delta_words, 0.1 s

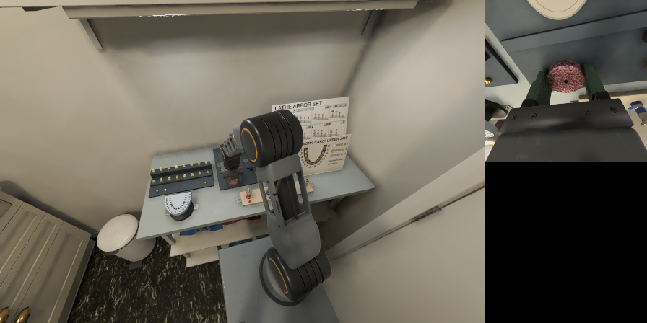R -47 638 460, 0 100 0, 97 0 24, 56. Base. Camera 664, 0 75 67, 100 0 0

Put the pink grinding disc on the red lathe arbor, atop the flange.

R right 1 up 13 near 1 tipaway 0 close 10 B500500500
